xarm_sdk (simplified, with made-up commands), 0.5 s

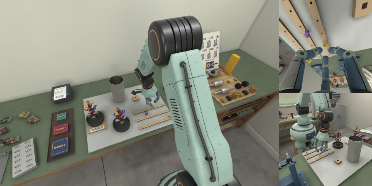R 430 -213 83, -10 -21 -97, 48 -86 14, 20, tips 0 -18 147, 15 9 147, -16 9 147. Base. Camera 37 163 736, 56 -40 -73, -58 -82 0
arm.set_servo_cartesian([430.4, -212.8, 82.7, 171.9, 10.6, 27.8])
arm.set_gripper_position(120)
arm.move_thumb(0.0, -18.2, 147.0)
arm.move_index(15.3, 9.0, 146.7)
arm.move_middle(-15.6, 9.2, 146.7)
base.move(0.0, 0.0, 0.0)

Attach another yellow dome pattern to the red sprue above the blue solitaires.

arm.set_servo_cartesian([431.2, -216.3, 73.7, 172.2, 10.1, 25.3])
arm.set_gripper_position(121)
arm.move_thumb(0.0, -18.3, 146.9)
arm.move_index(15.6, 9.0, 146.7)
arm.move_middle(-15.7, 9.3, 146.6)
